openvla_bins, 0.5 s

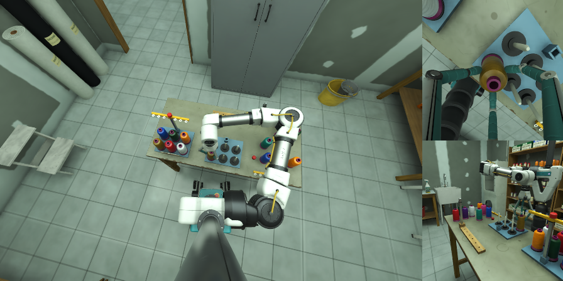R 1 80 960, 3 36 93, 100 -7 -1, 51, tips 0 -30 199, 28 17 199, -28 17 199. Base. Camera 1033, 0 -36 -93

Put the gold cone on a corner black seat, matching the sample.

128 128 128 128 128 128 93 128 122 128 133 130 128 123 130 128 128 128 128
